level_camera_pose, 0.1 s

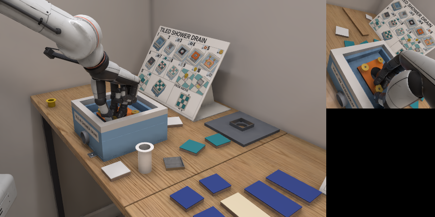R -147 396 826, -1 100 0, 45 1 89, 13, tips 17 50 175, 34 84 177, 9 86 177, -14 58 81, -31 59 73. Base. Camera 492, 0 41 91, 100 -1 0
R463599456499600500545501589013t500500500i500500500m500500500r500500500l500500500 B500500500

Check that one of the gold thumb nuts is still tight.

R463599456500600499557501582000t511527490i497489496m499485493r500502498l501500500
